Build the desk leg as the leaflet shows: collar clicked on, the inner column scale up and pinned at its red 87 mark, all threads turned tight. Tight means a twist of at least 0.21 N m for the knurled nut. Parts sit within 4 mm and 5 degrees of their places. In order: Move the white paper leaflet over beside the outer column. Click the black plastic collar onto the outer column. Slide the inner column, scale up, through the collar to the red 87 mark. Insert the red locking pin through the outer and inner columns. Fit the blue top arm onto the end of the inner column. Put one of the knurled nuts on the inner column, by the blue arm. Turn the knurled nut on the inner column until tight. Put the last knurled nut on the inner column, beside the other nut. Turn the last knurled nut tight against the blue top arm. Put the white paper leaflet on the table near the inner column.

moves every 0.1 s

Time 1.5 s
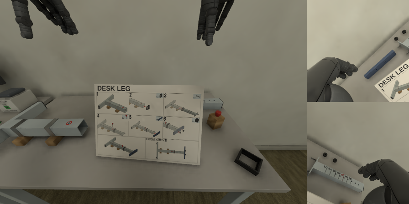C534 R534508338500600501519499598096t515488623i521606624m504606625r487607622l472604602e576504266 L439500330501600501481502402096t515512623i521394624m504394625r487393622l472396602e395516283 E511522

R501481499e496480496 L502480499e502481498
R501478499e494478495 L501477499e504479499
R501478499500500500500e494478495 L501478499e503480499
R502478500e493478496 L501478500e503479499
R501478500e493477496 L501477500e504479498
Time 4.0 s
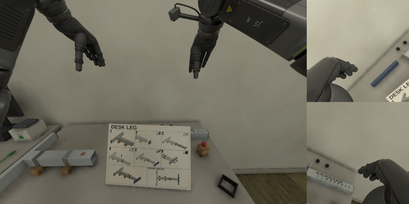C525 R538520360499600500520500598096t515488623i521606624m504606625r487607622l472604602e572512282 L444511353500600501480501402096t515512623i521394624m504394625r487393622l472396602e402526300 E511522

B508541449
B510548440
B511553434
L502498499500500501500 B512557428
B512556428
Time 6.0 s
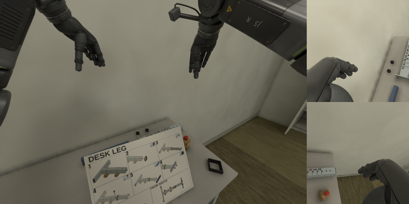C525 R539520360500600500520500598096t515488623i521606624m504606625r487607622l472604602e573512280 L444511353500600500480500402096t515512623i521394624m504394625r487393622l472396602e403526301 E511522

R502499498 L502498498 E501502
E512519
E529547
E547575
E555588
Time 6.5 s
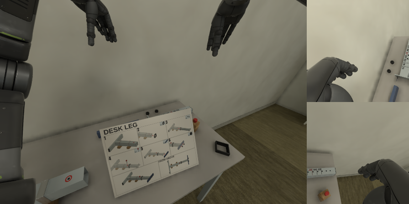C537 R555515355500600500532500595096t515488623i521606624m504606625r487607622l472604602e579507272 L460507360500600500468500405096t515512623i521394624m504394625r487393622l472396602e413521314 E518534

E549579
E532552
hold
hold
hold
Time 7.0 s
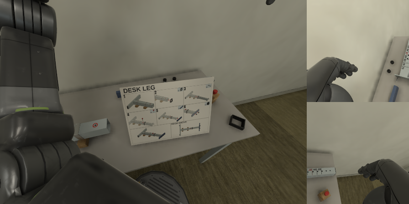C550 R573511348500600500545500589096t515488623i521606624m504606625r487607622l472604602e584503262 L479502367500600500455500411096t515512623i521394624m504394625r487393622l472396602e426517327 E526547

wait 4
Lr500503501
Li501500500m501500500r500525500l501510505
Li502500500m502500500r501555484l504540505
Li502500500r502558458l507562483
Lr502537446l506551456
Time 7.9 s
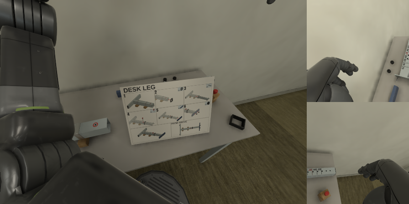C550 R573511348500600500545500589096t515488623i521606624m504606625r487607622l472604602e584503262 L479502367500600500455500411096t515512623i523395624m506394625r488448604l476438606e426516328 E527547

Lr501512463l503523457
Lr501501485l500502474
Lr501500496l500500494
L501500497t500497501i500506501m500503500l500500496
L505506491499499500500t500491501i500512501m500509500r500500499
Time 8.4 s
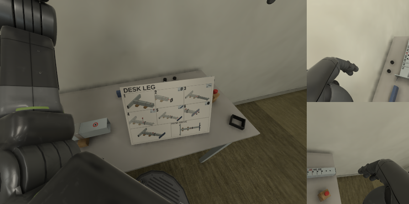C550 R573511348500600500545500589096t515488623i521606624m504606625r487607622l472604602e584503262 L479502367500600500455500411096t515512623i523395624m506394625r490460567l478462562e426517328 E527547

L508511482497499500500t500489501i501514501m500512500e493503499
L511511468494498499500t500489500i501512500m500512500e488497494
L512507456491497499500t500489500i500511500m500512500e486488488
L513505449489496499500t500487500i500511500m500512500e488483486
L514507448487496500500t500486500i500511500m500512500e491483486
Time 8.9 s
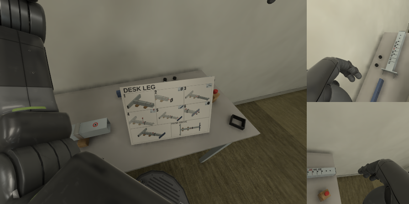C550 R573511348500600500545500589096t515488623i521606624m504606625r487607622l472604602e584503262 L484507353501600491458492410067t515496624i524415626m506412625r490460566l478461560e421514324 E527547

L517515453486496500500t500488500i500505500m500511500e492486488
L521526462486495500500t500497500i500504500m501505500e492490489
L524536474487493500500t500498500m501504500e493492491
L525544484489492501500t500497500i500503500e497498497
L525547493491491501500t501483497i499509498m499508498r500500498l501499498e502505505
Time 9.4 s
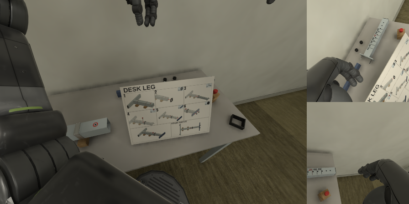C550 R573511349500600500545500589096t515488623i521606624m504606625r487607622l472604602e584503263 L493519334503595470467472410045t515484624i524424626m507424625r490460566l478461560e418509320 E527547

L524549500493490500500t500498500i500501500m500501500r499500500l501499500e506511510
L523548507495489500500i500498500m500498500r500500501e508513512
L521548512497487500500r500500501l500500501e509513512
L518545517498485500500i500498500e510511511
L514540521499483500500
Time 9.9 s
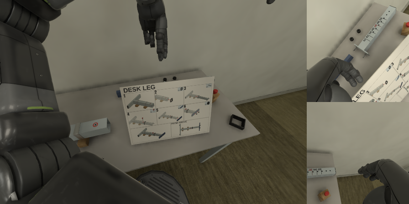C550 R572511348500600500545500589096t515488623i521606624m504606625r487607622l472604602e584503262 L505546337510592461487463408041t515481624i524425625m506424625r490460566l479461559e422514325 E527547

L510533524500482499500t500501500
L506529523501482499500
L505531516501484499500
L505533508501488499500
L505528500501493499500
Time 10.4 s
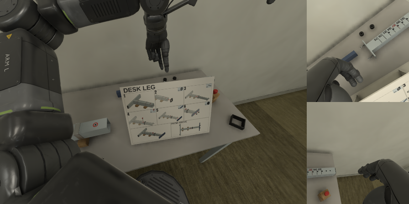C550 R572511348500600500545500589096t515488623i521606624m504606625r487607622l472604602e584503262 L509563347521591465512462408042t515482624i524425625m506424625r490460566l479461559e425520329 E527547

L504518497
L502510496
L501503497
hold
L501499498
hold
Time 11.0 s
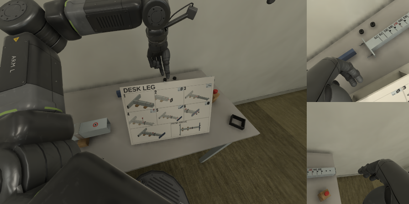C550 R572511348500600500545500589096t515488623i521606624m504606625r487607622l472604602e584503262 L510568347523591466514463408042t515482624i524425625m506424625r490460566l479461559e425522330 E527547

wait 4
L501497497
hold
hold
hold
L503507496t500496500i500503500m500503500
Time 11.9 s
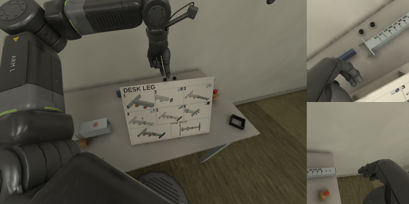C550 R572511348500600500545500589096t515488623i521606624m504606625r487607622l472604602e584503262 L511568346523591466514463408042t515482624i524425625m506424625r490460566l479461559e425522330 E527547

L505515494t500495500i500505500m500504500
L507522492t500495500m500504500
L508522492t500496500i500504500m500504500
L507519493t501489498i500505499m500505499r500500499l500500499
L505515494t500499500i500501500m500501500r500500499l501500500
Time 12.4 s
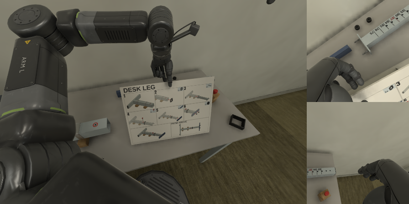C550 R572511348500600500545500589096t515488623i521606624m504606625r487607622l472604602e584503262 L514578343522591466514463408024t516471624i524433625m506431624r490460566l479461559e427525332 E527547

L503509496t500493498i500504499m500504499
Lt499504501i500499501m500500501r500500501l500500501
L501500498
hold
Li500499500m500499500
Lt500501500
hold
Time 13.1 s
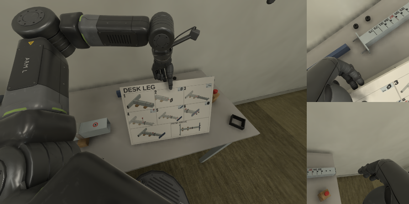C550 R572511348500600500545500589096t515488623i521606624m504606625r487607622l472604602e584503262 L514580343523591466514463408028t515475624i524431626m506431625r490460566l478461560e428526332 E527547

Lt500494500i500506500m500505500
Lt500495500i500505500
Lt500495500i500506500m500505500
Lt500496500i500506500m500505500
Lt500496500i500506500m500505500
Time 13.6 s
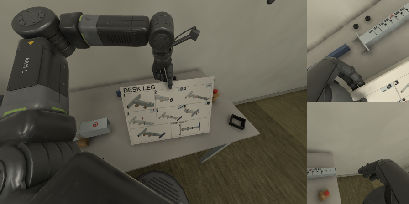C550 R572511348500600500545500589096t515488623i521606624m504606625r487607622l472604602e584503262 L514580343523591466514463408014t515468624i524440626m506438625r490460566l478461560e428526332 E527547

Lt500496500i500506500m500505500
Lt500495500i500506500m500505500
Lt500495500i500506500m500505500
Lt500495500i500506500m500505500
Lt500495500m500505500
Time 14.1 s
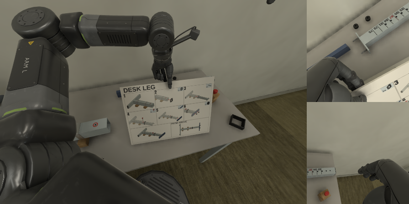C550 R572511348500600500545500589096t515488623i521606624m504606625r487607622l472604602e584503262 L514580343523591466514463408002t515463625i524447626m506445625r490460566l478461560e428526332 E527547

L501496494502500500500t500495498i499504498m500502499r500500499
L502492486506500501500t502485494i497509496m499505496r500500497l501500498
L504486476510500501500t503477489i496513494m499509494
L505482469512500502500t503476489i496514494m499510494r500500497l501500497
L506481465513500502500i496515494r500500497
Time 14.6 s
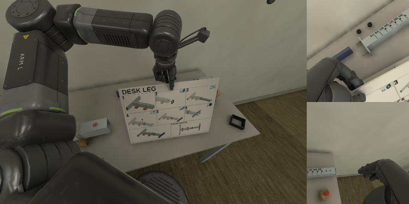C550 R572511348500600500545500589096t515488623i521606624m504606625r487607622l472604602e584503262 L516576334521596479515476404000t515460624i523447626m506447624r490460563l479461557e430521331 E527547

L506482465514500502500r500500497l501500497
L506481466513500502500r500500497e523472490
L505479468512500502500m499510495r500500497l500500498
L505476473507502501500l500500498
L505475481500504500500r500499497l500500498
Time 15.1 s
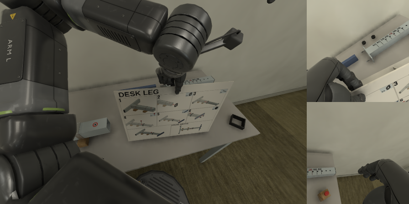C550 R572511348500600500545500589096t515488623i521606624m504606625r487607622l472604602e584503262 L518567321519598497515494401000t514460624i521448626m506447624r490460559l479461554e440508326 E527547

L504474488492507498500
L503473493487510496500i499515493l500499498
L499470497486512493500
L496469500486512492500r499499499
L491467502487512491500
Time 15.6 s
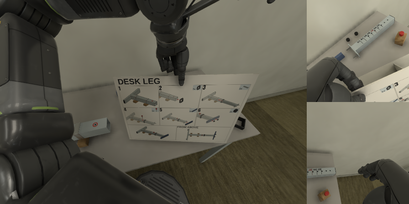C550 R572511348500600500545500589096t515488623i521606624m504606625r487607622l472604602e584503262 L519553317524594476497476403000t514460624i522448626m506447624r490459557l479460552e431511326 E526547

L487467505488512491500i499513494r500498499l500499499
L482467509489512489500e465517496
L477467512490512488500
L470468516492512486500
L464470520494511485500t503476489i495511495r499499500
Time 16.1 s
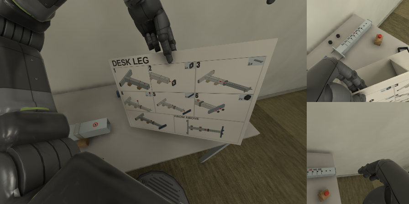C550 R573511348500600500545500589096t515488623i521606624m504606625r487607622l472604602e584503262 L507536322534581452469462413000t515461624i526449625m506447624r490457556l478459551e414521324 E527547

L459473523496509484500
L455476524498507484500
L452481525501505485500
L451486525503503487500
L450491525504502489500i497514494m499508496
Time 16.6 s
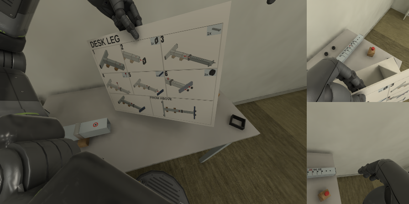C550 R573511348500600500545500589096t515488623i521606624m504606625r487607622l472604602e585503262 L485527336549570448452472417000t514461624i524448626m506448624r490457556l478459551e395535316 E527547

L450496524505500490500
L449500523506498492500
L448503522507496493500
L448505519507496496500
L447508518508495498500
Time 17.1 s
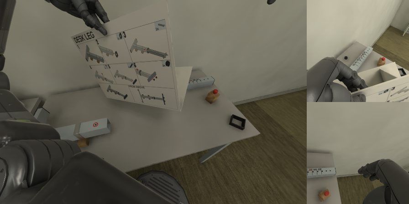C550 R573511348500600500545500589096t515488623i521606624m504606625r487607622l472604602e585503262 L459528348559570458454487412000t514461624i526450625m505448624r490457556l478459551e383545304 E527547

L448509516508494500500
L448511514508493501500t505475489m500507497
L448511512507493503500
L448511510507493505500
L447511507507493508500e491510484
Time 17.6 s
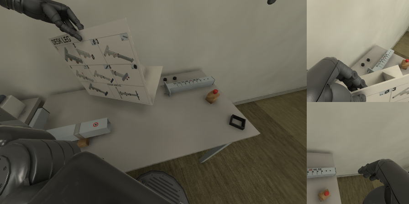C550 R573511348500600500545500589096t515488623i521606624m504606625r487607622l472604602e585503262 L433535356559577475465496407000t515461624i527449625m506448624r490457556l478459551e376551293 E527547

L447511505507493510500e493510486
L447510503506493512500e495508489
L447508501506494513500i493514494e495506491
L447506498505495515500e498504493
L447503496505495517500e499501496
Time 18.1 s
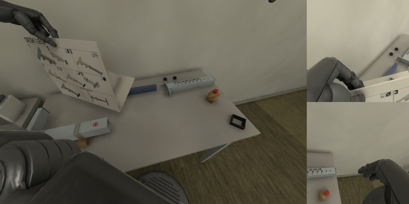C550 R573510348500600500545500589096t515488623i521606624m504606625r487607622l472604602e585503262 L408540357545588488474500403000t513460624i522449626m506447625r490457556l478459551e374554287 E527547

L451500495504496519500e500499500
L457497494503497518500e501498503
L465495494501498516500e502497506
L476494496501499512500
L487495497500499508500
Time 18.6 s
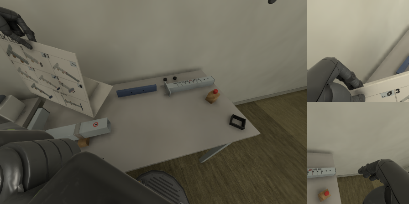C550 R573511348500600500545500589096t515488623i521606624m504606625r487607622l472604602e585503262 L386541356520598493480498402000t513460624i521449626m506447625r490457556l478459551e374553289 E527547

L495496499
L500497499500500502500t506476489m500510495
hold
hold
hold
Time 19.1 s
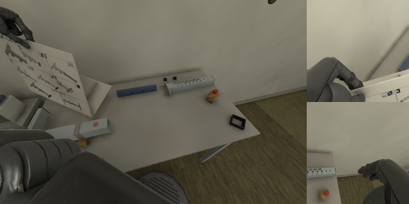C550 R573511348500600500545500589096t515488623i521606624m504606625r487607622l472604602e585503262 L384540355517598494480497402000t514460624i521449626m507447625r490457556l478459551e375553289 E527547

hold
hold
L502498500
hold
hold
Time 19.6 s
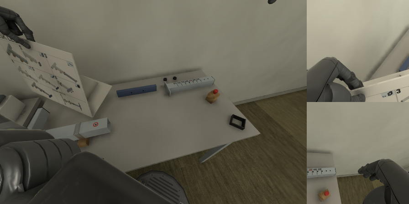C550 R573511348500600500545500589096t515488623i521606624m504606625r487607622l472604602e585503262 L385540356517598494480497402000t514460624i521449626m507446625r490457556l478459551e375553289 E527547

hold
L501502500500497499500
L502507501500493498500
L502513503499488496500
L503516504499486495500i499513494m498511494
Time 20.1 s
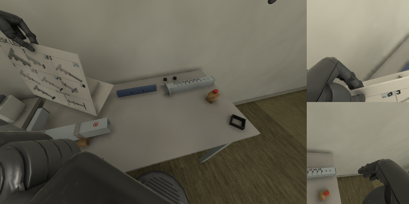C550 R573511348500600500545500589096t515488623i521606624m504606625r487607622l472604602e585503262 L385543357520598494489497401000t514460624i521449626m507446625r490457556l478459551e373554286 E527547

L502521503499489496500
L502525501500493498500
L501527500500497499500e496513481
L501526499e497513483
L501526499e497511483
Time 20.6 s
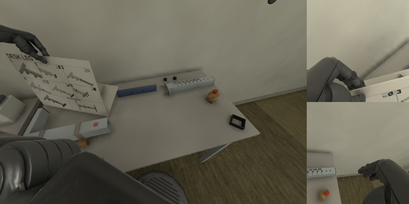C550 R573511348500600500545500589096t515488623i521606624m504606625r487607622l472604602e585503262 L386558358525597496500496400000t514460624i525450625m506446625r490457556l478459551e371560278 E527547

L501526499e498511484
L501527499
L501525501
L502522505498500500500
L503517511495500501500
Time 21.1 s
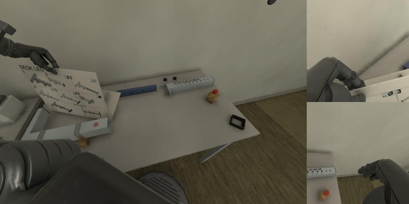C550 R573511348500600500545500589096t515488623i521606624m504606625r487607622l472604602e586503263 L386571359525597494499494400000t514460624i525450625m506446625r490457556l478459551e370564271 E527547

L504512518493500502500
L506508522491500502500
L506507523490500502500
L505508522490500502500
L505510521491500503500t506476489
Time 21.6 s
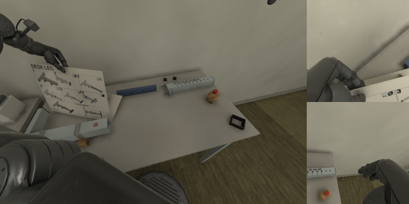C550 R573511348500600500545500589096t515488623i521606624m504606625r487607622l472604602e585503262 L388576370522595479500479402000t515460624i525450625m506446625r490457556l478459551e372557283 E527547

L505510520491499503500
L504510517492499502500
L503507514494500502500
L502504508496500501500
L502500503
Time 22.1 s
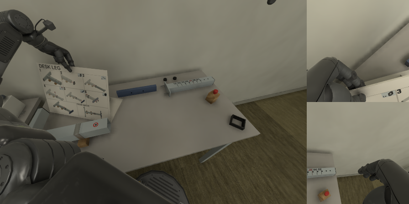C550 R573511348500600500545500589096t515488623i521606624m504606625r487607622l472604602e585503262 L389580376520593468501467405000t515460624i525449625m506446625r490457556l478459551e377552295 E527547

hold
hold
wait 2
Lt505482493i496510496m500509495
Lt502494498i499503499m500503499
Lt500501500i500499500m499500500
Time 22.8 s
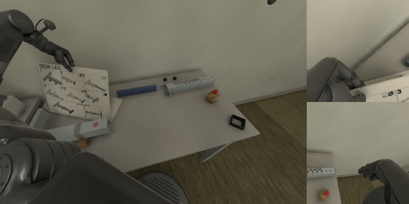C550 R573511348500600500545500589096t515488623i521606624m504606625r487607622l472604602e585503262 L390580377520593468501468405000t515461624i525449626m507446626r490457556l478459551e377552295 E527547

Lt500501500m499499500
Lt500501500i500498500m500498500
Lt500502500i500498500m500498500
Lt500506500i500493499m500495499r500501501l500501501
Lt500511500i501485499m500489499r500500503l501503503
Lt500515500i499478498m500482498r500501504l501502505
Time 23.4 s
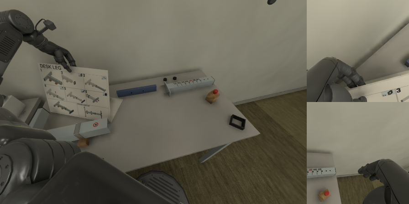C550 R573511348500600500545500589096t515488623i521606624m504606625r487607622l472604602e585503262 L389580377520593468501468405013t515468624i525440625m506438625r490457557l478460552e377552295 E527547

Lt500517501i499481500m500483500r501503505
Lt500518500i498484500m500484500r500502506
Lt501519500i499486501m500485501l500499503
Lt501519499i500485500m500484500r500500502
Lt500518500i500484501m500483500r500500502l500500503
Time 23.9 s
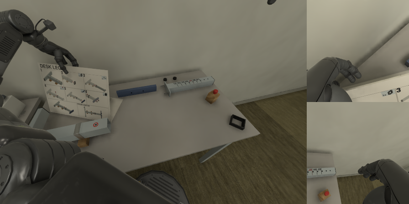C550 R573511348500600500545500589096t515488623i521606624m504606625r487607622l472604602e585503262 L389580377520593469501468405069t515496624i524411625m506411626r490459564l478460557e377552295 E527547

Lt500512500i500487500m500487500
hold
hold
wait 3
L500497500
L499489502
